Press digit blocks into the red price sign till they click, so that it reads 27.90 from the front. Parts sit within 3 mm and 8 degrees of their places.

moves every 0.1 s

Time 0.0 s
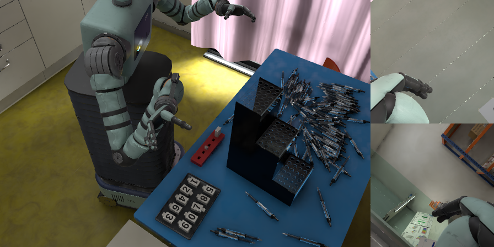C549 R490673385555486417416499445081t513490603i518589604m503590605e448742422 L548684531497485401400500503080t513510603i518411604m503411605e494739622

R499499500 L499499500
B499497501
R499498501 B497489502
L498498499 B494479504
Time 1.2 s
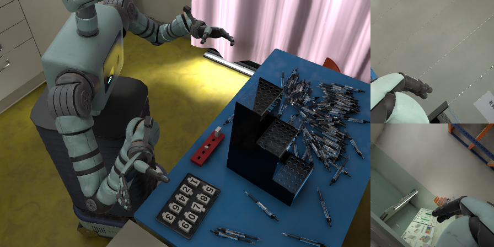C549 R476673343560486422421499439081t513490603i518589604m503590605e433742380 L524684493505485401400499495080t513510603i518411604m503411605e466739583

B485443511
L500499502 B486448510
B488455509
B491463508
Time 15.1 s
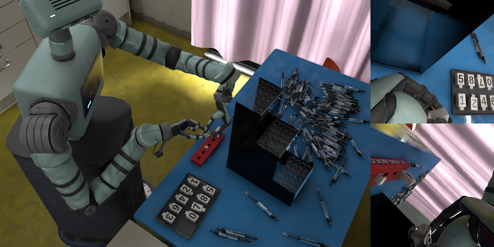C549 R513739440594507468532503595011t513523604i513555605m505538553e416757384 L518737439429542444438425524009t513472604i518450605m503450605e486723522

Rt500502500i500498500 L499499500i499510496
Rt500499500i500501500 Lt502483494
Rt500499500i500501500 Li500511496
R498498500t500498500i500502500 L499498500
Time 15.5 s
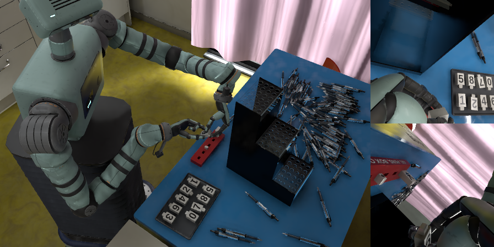C549 R513739440594507468532503595013t513522604i513557605m505538553e416757384 L518737439428542444438425524009t513472604i517450605m503450605e486723522

R493498502t500497500i500502500 L502495499
R486498503t500496500i500504500 L505493498499500499500
R479498498501501502500t500496500m500499503 L506492498497502495500
R476499491502502505500m500500505 L505493498495503490500
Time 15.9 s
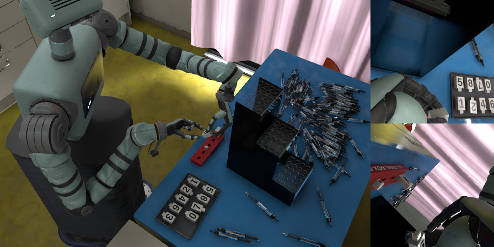C549 R508739440594508467533503594018t513518604i513561605m505537553e412758384 L521735438429543444436428526009t513472604i518450605m503450605e487722521

R480502476505503509500i500501500m500500505 L499499500493505483500
R485503462507505512500t500501500i500499500m500500507 L493505502490507478500e479527503
R489504455507506514500t500506499i500494499m500499505 L490508503488508476500
R491505451508506516500t500502500i500498500 L489510503488508475500
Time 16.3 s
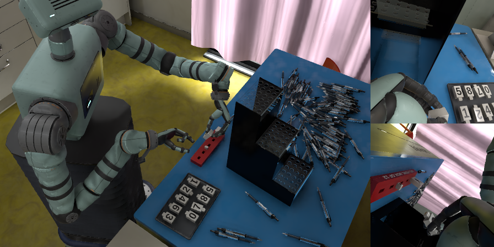C549 R500741426589527463538500592017t513519604i513560605m505537561e403757377 L519737439439555443421455542009t513472604i518450605m503450605e479732522

R492506449508506516500t500505499i500495499 L489510503488507475500
R493506449508506516500t500499500i500501500 L489511504489507477500
R493505449508506516500 L491513504491507481500
R492505450508506516500 L494515502493505486500e475519495
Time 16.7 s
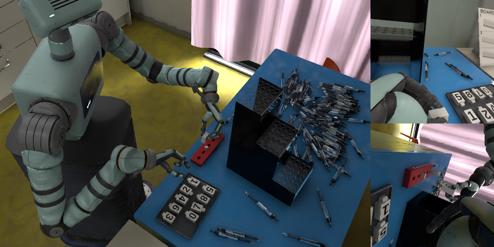C549 R497745403576553462546499589014t513521604i513558605m505536562e399752363 L516743441453564439417492555009t513472604i518450605m503450605e465743524

R493507452507506515500 L496514501496502492500
R495510457507506513500 L498510501498501497500
R498516468505504509500 L498504500
R501521479502502506500
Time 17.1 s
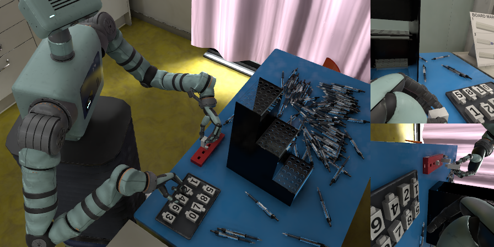C549 R494751385562570463552499585015t513520604i513559605m505536562e395744351 L515748441457565438418501557009t513472604i518450605m503450605e460747522

R502519489 L499499501
R501513497500501501500
R500506500
hold
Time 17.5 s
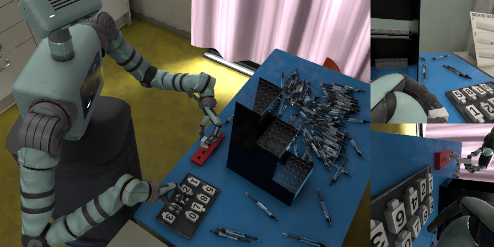C549 R495758381559572463553500585015t513520604i513559605m505536562e393743350 L515748441457565438418500557009t513472604i518450605m503450605e460747522

hold
hold
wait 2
R499498502 L500498502
hold
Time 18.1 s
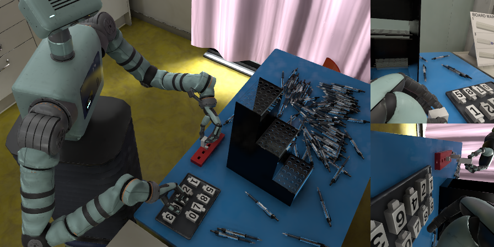C549 R495758382559572463553500585015t513520604i513559605m505536562e394744350 L515748441457565438418500557009t513472604i518450605m503450605e460747523

hold
hold
L498505501499500499500
L498511501
L498515501499500499500
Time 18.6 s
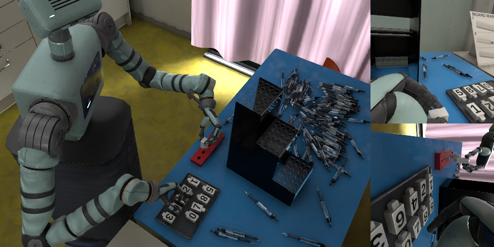C549 R495758382559572463553500585015t513520604i513559605m505536562e394744350 L515751441457565437418501557009t513472604i518450605m503450605e458748522

L499517501
L499515500
L499511500
L499508501
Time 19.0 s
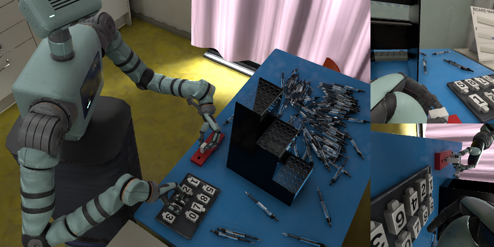C549 R495758382559572463553500585015t513520604i513559605m505536562e394744350 L515758441457565437418502557009t513472604i518450605m503450605e456750522

L499505501
L499502501
hold
hold
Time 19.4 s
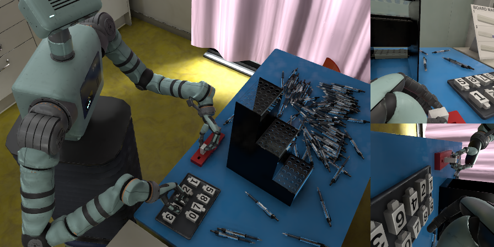C549 R495758382559572463553500585015t513520604i513559605m505536562e394744350 L515760441457565437418502557009t513471604i518450605m503450605e455750521

L499500500t503475489i499517493m501509496
L499501500t504468483i498522489m501512494
L499503501t504467483
L499505501i496522489
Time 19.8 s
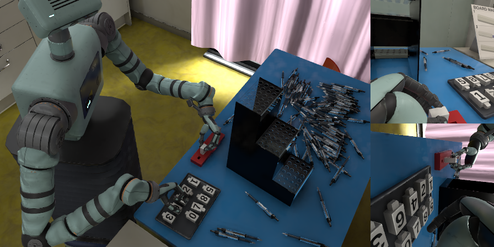C549 R495758382559572463553500585015t513520604i513559605m505536562e394744350 L515760441458564436418503557008t514471604i519451605m504450605e455750521

R500499501 L499508500
L499509500
L499509500
L499508500
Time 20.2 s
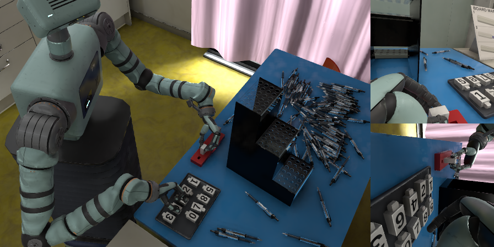C549 R494758382559572463553500585015t513520604i513559605m505536562e394744351 L515761441458564436418503557007t515471604i518451605m504450605e455750521

L499502500e497502497
L499497500
L499497500
hold
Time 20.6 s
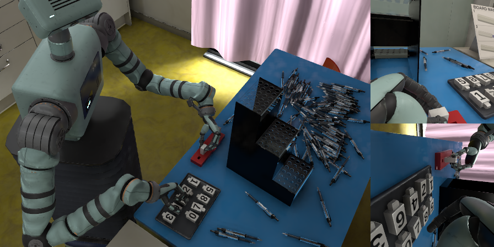C549 R495758382559572463553500585015t513520604i513559605m505536562e394744350 L515760441457565437418502557008t513471604i517451605m504450605e455750521

Lt505467482i499521489
hold
R500499500 Lt503474488i499517493m500509496
R504503498500501500500 Lt501491497i499506498m500503499
R509508495 Lt500501500i500499500m500499500
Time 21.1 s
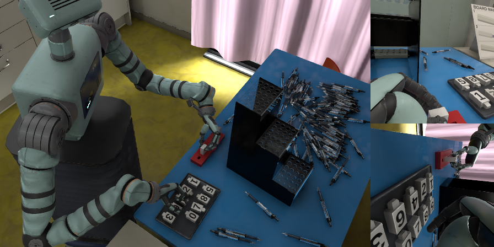C549 R496759381559572462554500584015t513520604i513559605m505536562e394744351 L515760441458565437418502557009t513471604i517450605m504450605e455750521

R513512493500502499500e506505506 L500495501t500501500i500499500m500499500
R513513493500503499500e506506508 L500489503t500501500i500499500m500498500
R508511496e505504505 L502479505t500501500i500498500m500498500
R504510498e502502503 L503472507t500506500i500495500m500495500
